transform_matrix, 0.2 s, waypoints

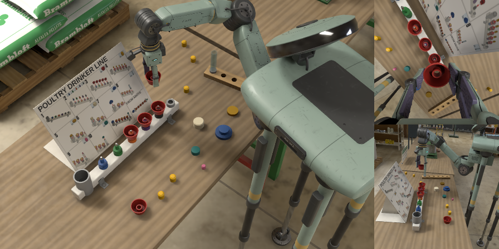R 561 267 262, 0 0 -100, 96 -27 0, 52. Base. Camera -473 857 1528, 50 -35 -79, -58 -81 0
matrix: 0.270 0.963 -0.003 0.561 0.963 -0.270 -0.003 0.267 -0.003 -0.002 -1.000 0.262; gripper: 0.052
base: 0.000 0.000 0.000

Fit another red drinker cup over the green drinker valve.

matrix: 0.159 0.987 0.002 0.546 0.987 -0.159 0.004 0.320 0.005 0.001 -1.000 0.253; gripper: 0.043
